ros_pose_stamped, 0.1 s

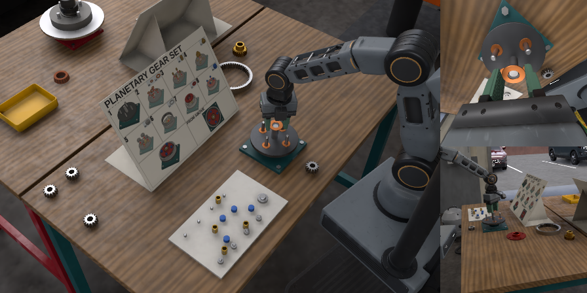R 431 146 113, 0 -1 -100, -55 -84 1, 40. Base. Camera -256 920 1189, 50 -42 -76, -63 -77 0
pose: {position: {x: 0.4308, y: 0.1455, z: 0.1128}, orientation: {x: 0.959, y: -0.284, z: 0.002, w: 0.004}}
gripper: {position: 0.0404}
base: {forward: 0.0000, left: 0.0000, turn_left: 0.000}

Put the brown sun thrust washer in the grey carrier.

pose: {position: {x: 0.4308, y: 0.1456, z: 0.0997}, orientation: {x: 0.959, y: -0.284, z: 0.002, w: 0.003}}
gripper: {position: 0.0321}
